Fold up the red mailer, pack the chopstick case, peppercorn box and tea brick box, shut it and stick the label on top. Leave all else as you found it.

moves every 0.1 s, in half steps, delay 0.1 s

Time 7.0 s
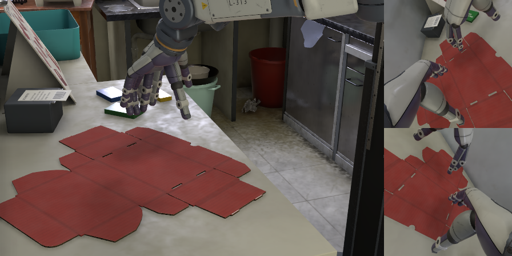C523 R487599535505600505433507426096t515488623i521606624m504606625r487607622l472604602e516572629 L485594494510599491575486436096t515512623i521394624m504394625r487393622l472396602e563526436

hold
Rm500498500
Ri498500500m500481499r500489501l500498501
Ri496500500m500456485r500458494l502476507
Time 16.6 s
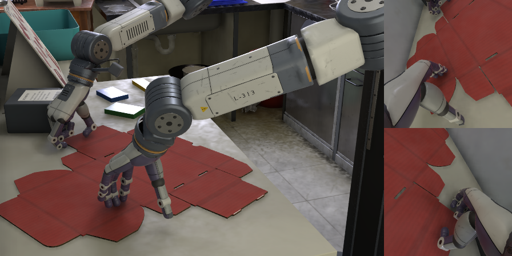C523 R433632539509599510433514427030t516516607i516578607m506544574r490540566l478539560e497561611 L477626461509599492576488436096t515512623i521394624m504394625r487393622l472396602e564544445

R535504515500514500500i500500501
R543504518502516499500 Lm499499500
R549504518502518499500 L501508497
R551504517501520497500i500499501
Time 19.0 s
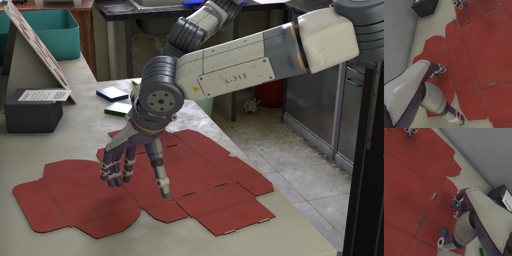C523 R476624540503600502412504453030t516516607i516578607m506544574r490540566l478539560e520574632 L477620468510599490570486430096t515512623i521394624m503394625r487393622l472396602e562540444

R610504463493500515500e560530490 L500500551500518500500
R610506463491500516500 L500500551500518500500
R610506463491498516500 L500502551500520500500
R603506466492498514500 L500502547500518500500
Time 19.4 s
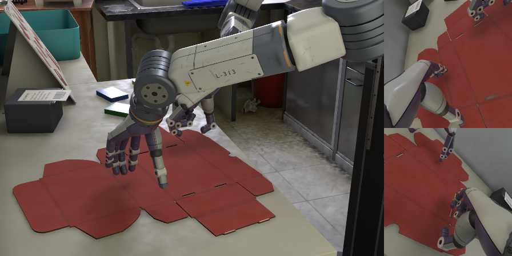C523 R501625532491599495413490452030t516516607i516578607m506544574r490540566l478539560e533580630 L477620480508599489558486420096t515512623i521394624m503394625r487393622l472396602e559541448

R568502477 L498502530
R528502490499500503500 L499500513500504500500
hold
hold
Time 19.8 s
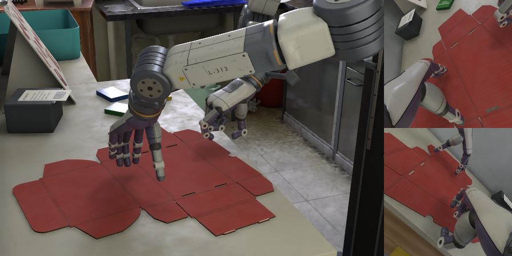C523 R515625527485598492414483452030t516516607i516578607m506544574r490540566l478539560e543584627 L477620486507599488552486416096t515512623i521394624m503394625r487393622l472396602e557542451

hold
hold
hold
R499500503
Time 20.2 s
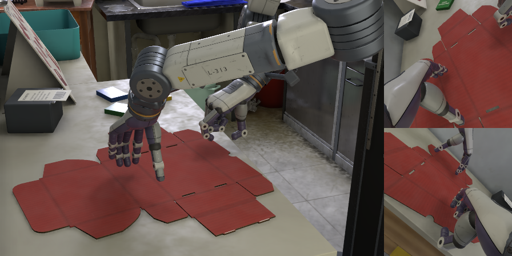C523 R515626527485599492414483452030t516516607i516578607m506544574r490540566l478539560e543584627 L476620487507599488551486415096t515512623i521394624m503394625r487393622l472396602e557542451

hold
hold
hold
R493518494501500497500 L502518499
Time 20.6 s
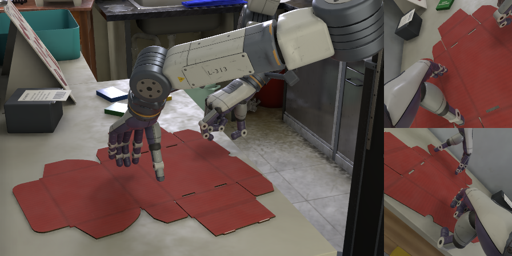C523 R515626527485599492414483452030t516516607i516578607m506544574r490540566l478539560e543584627 L476620486507599488552486415096t515512623i521394624m503394625r487393622l472396602e557542451

R486534490502500495500 L502536499
R486528492502500495500 L500548500e492518520
R494512496 L498544501
R500508500e493500498 L502530499
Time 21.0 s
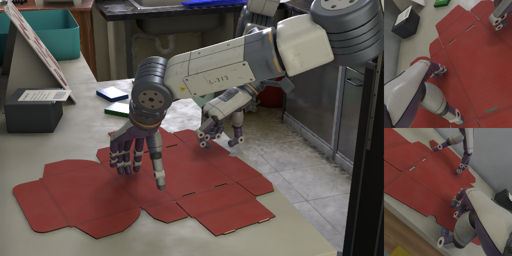C523 R513630526488599493414486452030t516516607i516578607m506544574r490540566l478539560e542584626 L476625487507599489552487415096t515512623i521394624m504394625r487393622l472396602e556545453

R497514499 L508528497m499497501
R490514495
R484506491 Lm500496502
R482504492 Lm500495502
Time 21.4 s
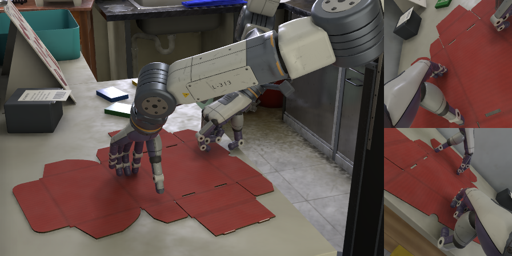C523 R513632526488599493414486452030t515516607i516578607m506544574r490540566l478539560e541584625 L476626487504599491552490415096t515512623i521394624m504396624r487393622l472396602e557546453

R482504492499500503500t501499500 Lm499495502
R490500495492500514500 Lm499494502
R493496498486500526500t501500500
R496492501483500534500 Lm500493501
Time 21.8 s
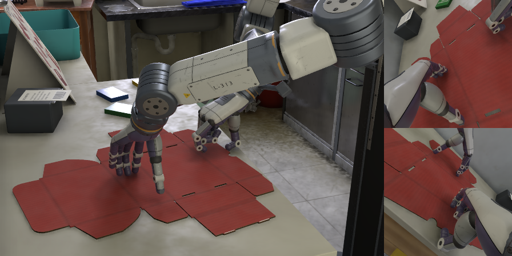C523 R511631525487599492414485452032t515514607i516578607m506544574r490540566l478539560e541585625 L476626487504600491552490415096t515512623i521394624m504396625r487393622l472396602e557546453

R498490501480500537500
R498486501480500537500t501502499e522498520 Lm499492501
R498482501479500536500t500503499e516496515
R498476501479500536500e512498510
